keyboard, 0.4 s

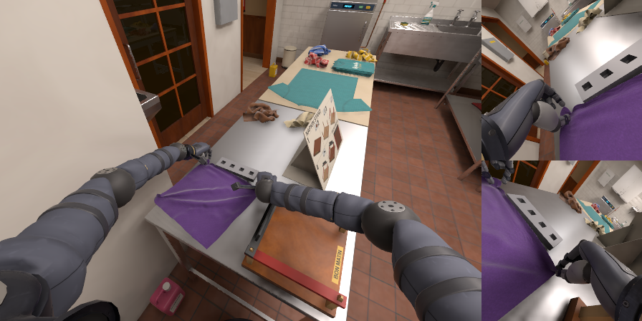R 85 669 498, 3 99 17, 13 -17 98, 0, tips 13 43 125, 20 51 126, 6 45 63, -10 43 56, -22 42 51. L -161 666 672, 11 97 21, -45 24 -86, 9, tips 15 -29 125, 15 -63 125, 6 -44 74, -10 -40 66, -21 -40 60. Base. Head 14 45. Camera 693, 0 71 71, 100 0 0

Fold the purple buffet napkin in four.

L> f6
